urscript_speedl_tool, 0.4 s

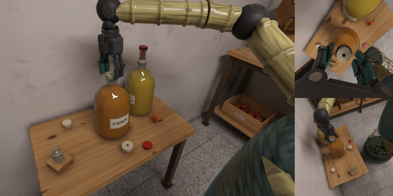R -117 321 629, 0 100 1, 87 0 -49, 62. Camera 656, 6 57 82, 99 -10 0

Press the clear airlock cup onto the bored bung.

speedl(in_tool([-0.021, 0.002, -0.041, 0.00, 0.00, 0.00]), a=5)
rq_move(114)
